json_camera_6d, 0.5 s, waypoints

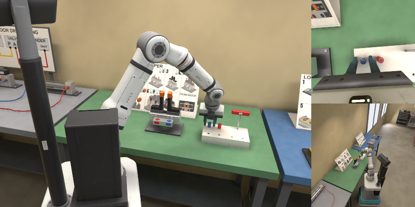R 274 101 1225, 7 71 70, 97 12 -21, 34. Base. Camera 678, 2 -90 -43
{"arm": {"position": [0.274, 0.101, 1.225], "rotation": [0.230, -0.695, 0.681, 0.971, 0.117, -0.208], "gripper": 0.034}, "base": [0.000, 0.000, 0.000]}

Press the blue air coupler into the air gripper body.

{"arm": {"position": [0.274, 0.100, 1.225], "rotation": [0.230, -0.695, 0.681, 0.971, 0.117, -0.209], "gripper": 0.000}, "base": [0.000, 0.000, 0.000]}
